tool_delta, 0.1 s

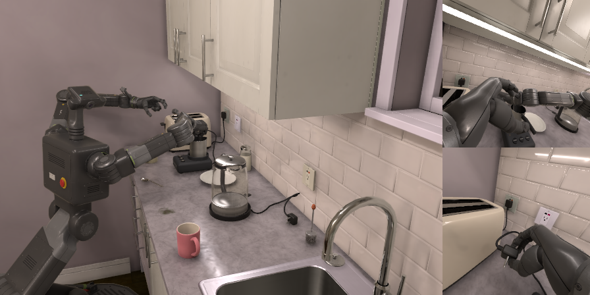R -123 666 2092, -2 86 52, 76 -32 56, 18, tips 15 28 124, 24 61 126, 5 61 125, -10 43 56, -22 42 51. L -333 506 2008, 54 41 -73, -82 44 -36, 73, tips 15 -4 125, 23 -92 126, 7 -91 125, -10 -40 66, -21 -39 59. Base. Camera 800, 0 33 94, 100 0 0

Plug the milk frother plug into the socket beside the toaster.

R502493481495506481486t504536484i497480492m500483492r500500500l500500500 L497498501500496509507t500504499i500499499m500497500r500501500l500500501 B500500500
